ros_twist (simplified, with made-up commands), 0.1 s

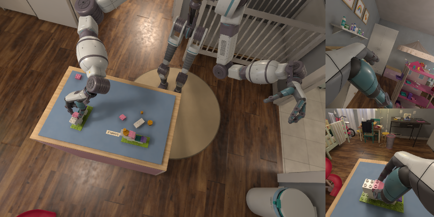R 899 -298 104, 48 5 -88, 11 -99 0, 13, tips 22 35 153, 23 82 155, 9 56 78. L 470 638 322, 79 -43 -43, -60 -69 -41, 119, tips 21 13 152, 30 -130 154, 6 -130 154. Base. Camera 1041 196 1022, -40 -8 -91, -43 90 11

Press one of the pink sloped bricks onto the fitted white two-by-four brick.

right_twist: {linear: {x: -0.001, y: -0.001, z: -0.020}, angular: {x: 0.00, y: 0.00, z: 0.00}}
right_gripper: {position: 0.000}
right_thumb: {thumb_x: 0.000, thumb_y: 0.000, thumb_z: 0.000}
right_index: {index_x: 0.000, index_y: 0.000, index_z: 0.000}
right_middle: {middle_x: 0.000, middle_y: 0.000, middle_z: 0.000}
left_twist: {linear: {x: 0.000, y: 0.000, z: 0.000}, angular: {x: 0.00, y: 0.00, z: 0.00}}
left_gripper: {position: 0.119}
left_thumb: {thumb_x: 0.000, thumb_y: 0.000, thumb_z: 0.000}
left_index: {index_x: 0.000, index_y: 0.000, index_z: 0.000}
left_middle: {middle_x: 0.000, middle_y: 0.000, middle_z: 0.000}
cmd_vel: {linear: {x: 0.000, y: 0.000}, angular: {z: 0.00}}
